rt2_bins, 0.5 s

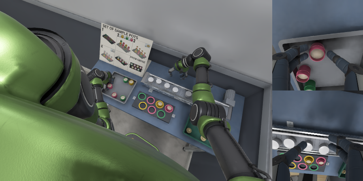R 636 59 151, 0 0 -100, 35 -94 0, 50, tips 0 -34 145, 12 33 147, -12 33 147. L 361 461 34, 0 0 -100, 100 -9 0, 42, tips 0 30 145, 12 -29 146, -12 -29 147. Base. Camera 85 35 928, 36 23 -91, 55 -84 0

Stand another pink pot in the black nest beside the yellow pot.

0 128 128 128 128 128 128 154 128 128 128 128 128 128 128 128 128 128 128 127 128 128 128 185 128 127 128 128 131 128 128 129 128 128 128 128
